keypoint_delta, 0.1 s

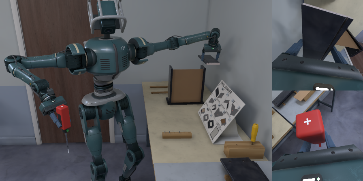R -335 539 979, 57 69 -45, -63 1 -78, 42. L 540 441 1753, 0 95 32, -100 0 -1, 95. Base. Camera 829, 0 36 93, 100 1 0

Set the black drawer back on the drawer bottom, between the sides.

R499499502495499492507498507 L499499502511501500491501500 B512494500
